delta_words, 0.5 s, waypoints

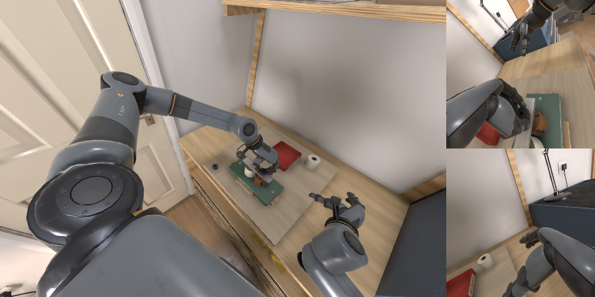R 362 474 217, 6 58 81, 100 -1 -7, 96, tips 17 -13 122, 29 106 123, 6 107 125, -13 40 67. L 166 509 348, -1 100 -1, -98 -1 19, 20, tips 16 -28 123, 25 -65 124, 6 -64 124, -14 -43 57. Base. Camera 640, 0 73 68, 100 0 0

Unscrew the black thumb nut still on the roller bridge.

R right 0t500500500i500500500m500500500r500500500 L near 1 cw 4 open 8t500505500i500496500m500495500r500501501 B500500500
